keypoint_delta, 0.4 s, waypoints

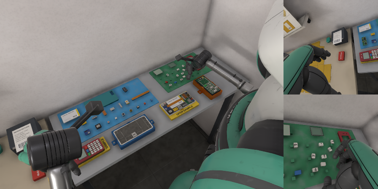R 218 771 812, -13 99 1, 9 0 100, 27, tips 16 18 108, 16 77 108, 6 43 74, -9 40 65, -21 39 59. L -218 472 210, 0 100 0, 83 0 -56, 96, tips 15 12 123, 21 -106 124, 4 -106 125, -12 -107 122, -28 -104 102. Base. Camera 812, -3 75 66, 100 3 0

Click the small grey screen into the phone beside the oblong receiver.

R405510509450491553512491534t500498499i500502500m500500501r499501501l500500500 L500500501 B500500500
